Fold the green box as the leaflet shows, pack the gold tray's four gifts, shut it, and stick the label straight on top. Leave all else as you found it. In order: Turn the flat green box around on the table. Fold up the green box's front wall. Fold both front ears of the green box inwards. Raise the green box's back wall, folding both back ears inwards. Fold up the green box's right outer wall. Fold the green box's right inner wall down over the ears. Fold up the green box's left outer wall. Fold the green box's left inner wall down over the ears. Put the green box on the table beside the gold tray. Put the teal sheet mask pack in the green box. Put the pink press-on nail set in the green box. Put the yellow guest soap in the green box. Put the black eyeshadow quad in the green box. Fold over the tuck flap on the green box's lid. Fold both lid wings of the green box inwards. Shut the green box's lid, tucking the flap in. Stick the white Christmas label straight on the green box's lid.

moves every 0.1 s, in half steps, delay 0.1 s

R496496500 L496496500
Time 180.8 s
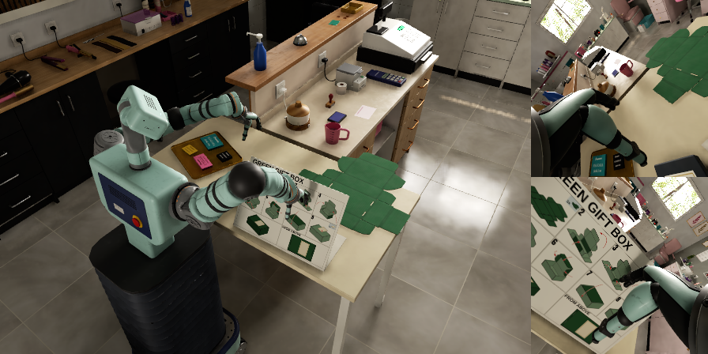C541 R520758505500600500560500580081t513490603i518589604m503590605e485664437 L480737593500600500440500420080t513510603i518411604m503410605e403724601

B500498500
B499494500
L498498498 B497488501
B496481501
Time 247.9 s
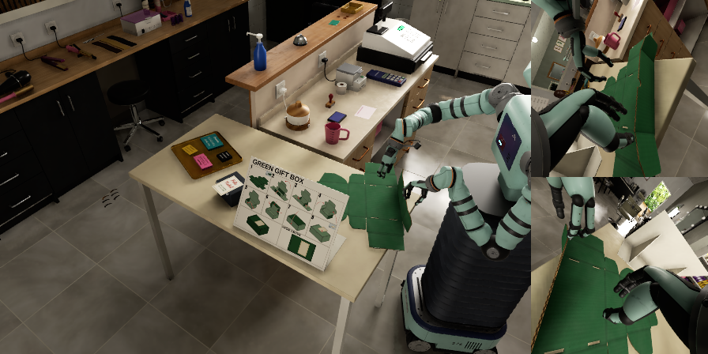C541 R620782581499600499428498430032t513517605i517561606m503562605e684753651 L638785542483598489564503423033t510484603i521438607m502438606e695785482

R542498535500536498500 L489500471509466493500t501500501i498500499e512502499
R542498535500534498500 L490500469509466493500e512504499
R542498537502534498500 L492498469509468493500t501499500e501500490
R542498537502536498500 L492500469509468491500e501498490
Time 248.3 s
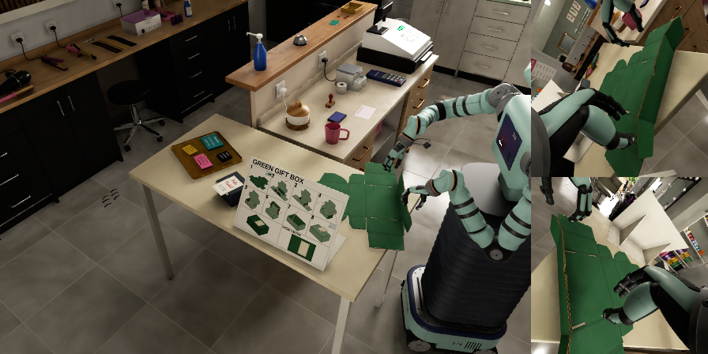C541 R629781589499600500412499452032t513517605i517561606m503562605e692754658 L636785536491599493581503442033t511484604i519438606m503438606e697785481

R542500535502536498500 L491500471507468491500t502499501i499500500e508502503
R542506537502536498500 L493500471507468493500e507502505
R542514539500534498500 L495500477507474495500e501500494
R542522539500532500500 L496498483504482496500e495498489
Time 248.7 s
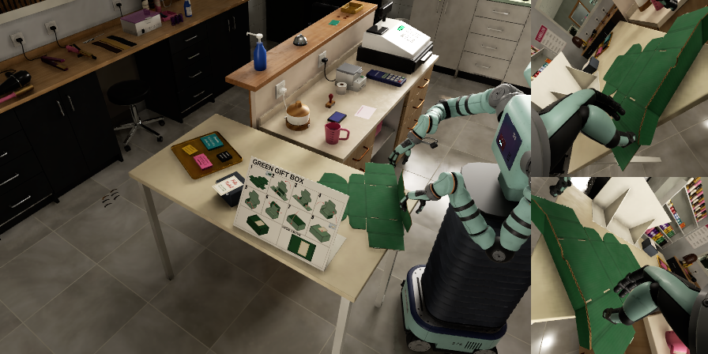C541 R638783598500600501402500478032t513517605i517561606m503562605e700755663 L634785530499600498593500463033t513483605i518438606m503438606e698785480

R536522533502528500500 L499496490502490498500e495496491
R526516521502520498500 L500498496
R515508512500510498500
R505502505500504500500
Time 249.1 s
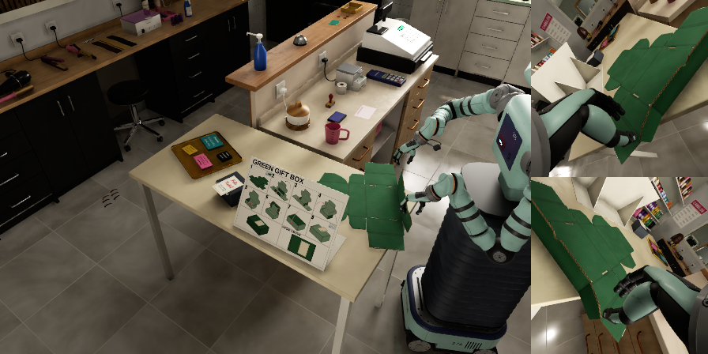C541 R645787604501600501400501496032t513517605i517561606m503562605e709758665 L633785528500600500595500469032t513483605i518438606m503438606e697785479

hold
hold
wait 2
R502498496 L502498496
hold
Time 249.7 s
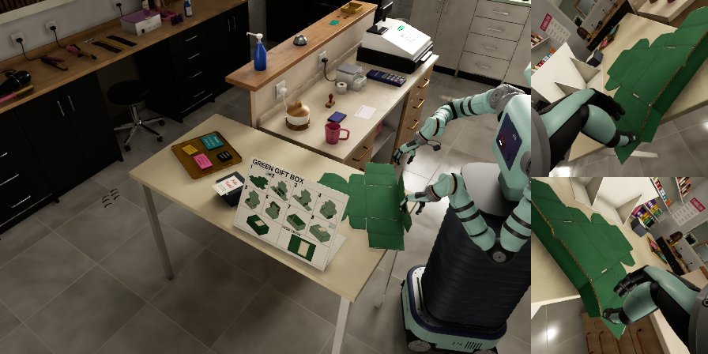C541 R645787605501600501400501497032t513517605i517561606m503562605e710758665 L633785528500600500595500469032t513483605i518438606m503438606e697785479

hold
hold
R502512498t500505500i500495500m500495500 L504512498t500497500i500503500m500503500
R502526498 L504530498t500493498i500505499m500503499
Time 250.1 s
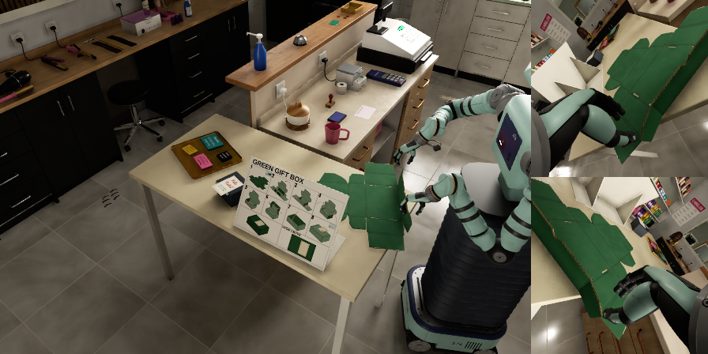C541 R645788605500600501400500497032t513517605i517561606m503562605e710758665 L633786528500600500595500469032t513483605i518438606m503438606e697785478

R504542496t500502500i500499500m501500500 L506548499t500497500i500503500m500503500
R506550497498500502500t500507499i500496499m500499500 L506558499t500496499i500502499
R504544496t500501500i500499500m500498500 L506550499t500491498i500506499m500503499
R504532498 L506536499t500499500i500501500m500501500
